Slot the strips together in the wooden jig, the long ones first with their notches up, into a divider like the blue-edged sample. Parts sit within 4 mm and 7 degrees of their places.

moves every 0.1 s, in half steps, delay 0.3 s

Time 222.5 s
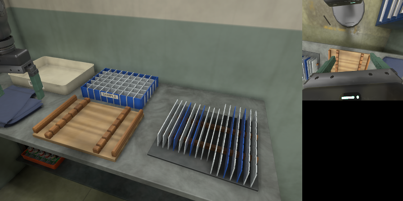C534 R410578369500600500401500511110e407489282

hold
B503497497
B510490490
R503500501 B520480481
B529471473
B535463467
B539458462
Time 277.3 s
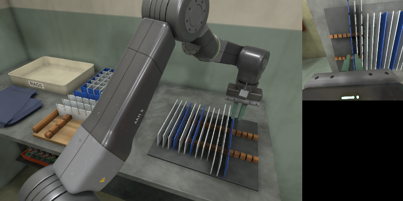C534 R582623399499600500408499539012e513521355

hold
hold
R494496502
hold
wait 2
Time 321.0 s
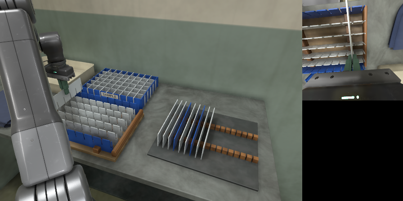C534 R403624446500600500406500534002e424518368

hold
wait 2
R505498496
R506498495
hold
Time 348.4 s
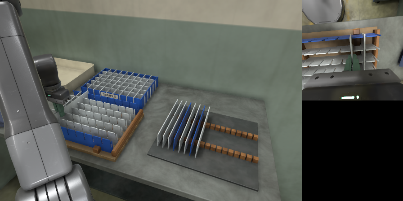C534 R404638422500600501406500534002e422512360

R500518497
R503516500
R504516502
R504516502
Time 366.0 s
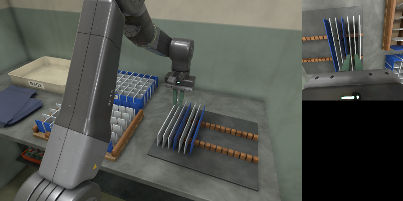C534 R534623420499600500408499539012e486511361

R554498490
R526498495
R508498497
R499498498
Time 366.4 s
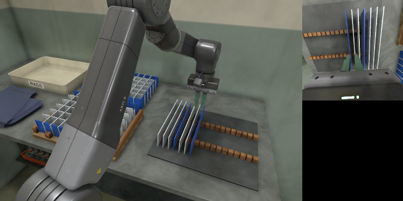C534 R552623417499600500408499539012e496515361

hold
hold
hold
hold
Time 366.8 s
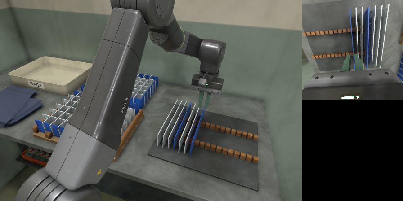C534 R554623417500600500408500539012e497516362

R494498499
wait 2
R497500500
hold
R497502500
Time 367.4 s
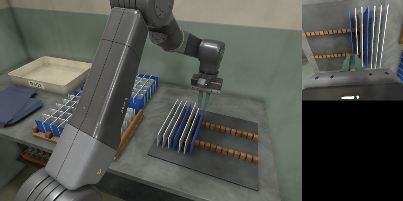C534 R553623417500600500408500539012e496516362

R499514498
R499532498
R500556500500502497500
R500574500
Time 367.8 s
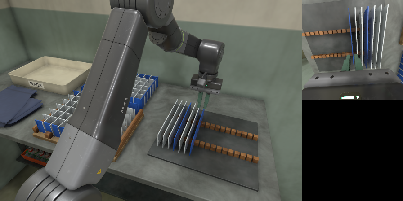C534 R553624417500600500408500539012e497516362

R497570500
R497554500
R498540497
R498530497
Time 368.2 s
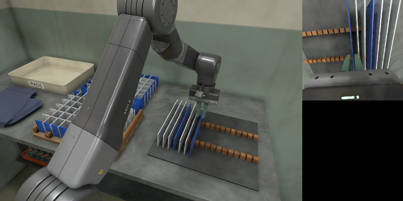C534 R553639417501600500408500540012e500522367

R499516498
hold
hold
R499498498500500500488
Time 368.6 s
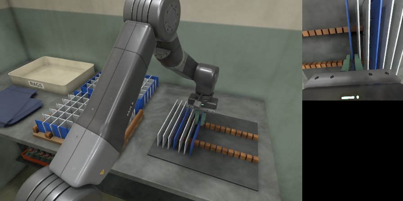C534 R553646417501600500408501540012e502525370

hold
hold
hold
hold
hold
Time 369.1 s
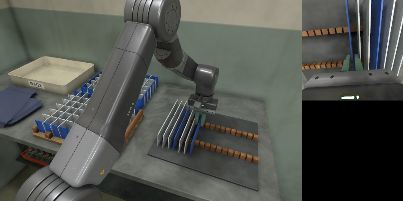C534 R553646417501600500408500540002e502525370

R497482500
R498462501
R499436498
R496418498
R481410501
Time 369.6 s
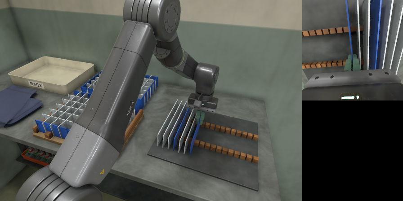C534 R553642417501600500408500540002e501524369

R463418507
R432446513
R408478516
R394494519
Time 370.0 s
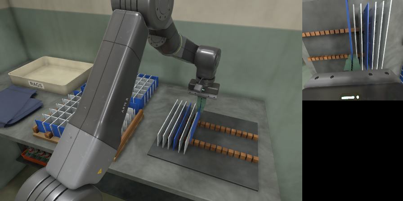C534 R549624418501600500408501540002e494515362

R393498520
R393500520501498502500
R393498520
R394498519
